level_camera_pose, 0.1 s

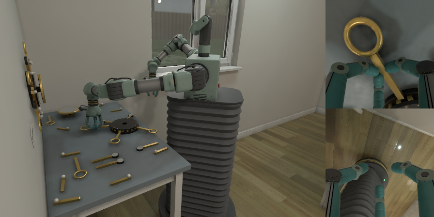R -79 481 1626, 0 100 0, 94 0 33, 48, tips 0 -32 146, 28 16 146, -27 16 146. L -406 548 1113, -2 100 -6, -23 5 97, 7, tips 0 17 132, 7 -6 131, -6 -6 131. Base. Camera 1404, 0 35 94, 100 -1 0
R480620656500600500594500533048t500500500i500500500m500500500 L398637528498600494477505597007t500500500i500500500m500500500 B500500500

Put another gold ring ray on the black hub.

R480620657500600500594500533047i500500499m500499500 L400637529497600493477506597000t500488492i499510497m503511494
